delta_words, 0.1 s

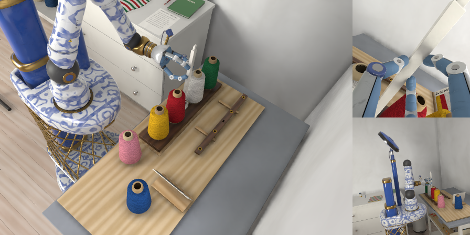R 102 722 733, 86 1 -51, -51 -5 -86, 33, tips 0 -13 149, 19 19 148, -29 16 146. Base. Camera 1794, 7 82 57, 100 -8 0

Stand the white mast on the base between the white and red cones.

R right 0 close 15t500517489i499482496m501491500 B500500500
